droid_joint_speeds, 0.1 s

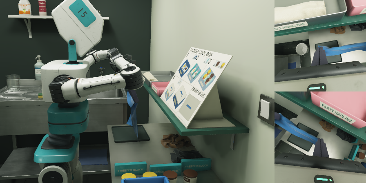R joints 101 13 -80 115 -101 91 -102, 402 52 279, 41 19 -89, 41 -91 0, 1. L joints 125 73 -100 138 -90 88 -113, 393 275 286, 44 2 -90, 4 -100 0, 2. Torso joints 402. Base. Camera 259 -1348 673, 10 97 -24, 99 -10 1

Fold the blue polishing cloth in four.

[0.08, 0.27, 0.16, 0.20, 0.28, 0.15, 0.01, 1.00, 0.08, -0.45, 0.17, -0.02, 0.33, 0.12, 0.41, 1.00, 0.000, 0.000, 0.000, 0.00]
